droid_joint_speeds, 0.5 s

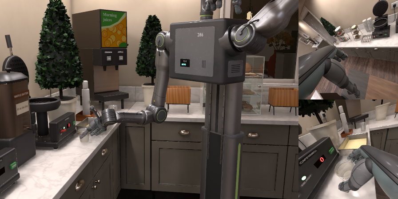R joints 2 5 99 -53 -97 143, 487 -505 49, 52 -53 -67, -71 -71 0, 88, tips 18 3 148, 25 108 149, 4 109 149, -15 109 145, -33 118 125. L joints 23 136 124 119 -54 37, 442 407 661, 0 0 -100, -100 0 0, 114, tips 18 13 147, 25 -124 148, 5 -124 149, -15 -125 145, -33 -123 122. Torso joints 916. Camera 1162 956 547, -61 -77 -19, -79 62 0

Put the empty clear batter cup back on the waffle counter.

[-0.09, -0.14, 0.32, -0.17, -0.09, -0.22, 0.08, 0.000, -0.015, 0.000, 0.000, 0.014, 0.000, 0.000, 0.013, 0.000, 0.000, 0.013, 0.000, -0.002, 0.005, -0.004, 0.00, 0.00, 0.00, 0.00, 0.00, 0.00, 0.00, 0.000, 0.000, 0.000, 0.000, 0.000, 0.000, 0.000, 0.000, 0.000, 0.000, 0.000, 0.000, 0.000, 0.000, 0.000, 0.000]
